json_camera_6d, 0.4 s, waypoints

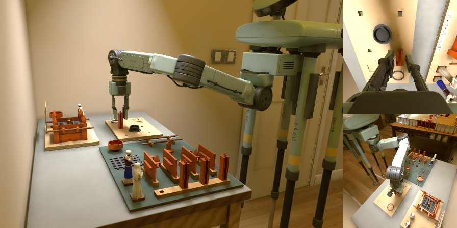R -225 3 1174, -3 97 26, -91 8 -40, 29. Base. Camera 383, 3 -97 -25
{"arm": {"position": [-0.225, 0.003, 1.174], "rotation": [0.411, 0.248, -0.877, -0.911, 0.081, -0.404], "gripper": 0.029}, "base": [0.000, 0.000, 0.000]}

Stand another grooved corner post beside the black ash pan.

{"arm": {"position": [-0.225, -0.006, 1.172], "rotation": [0.411, 0.249, -0.877, -0.911, 0.080, -0.404], "gripper": 0.029}, "base": [0.000, 0.000, 0.000]}
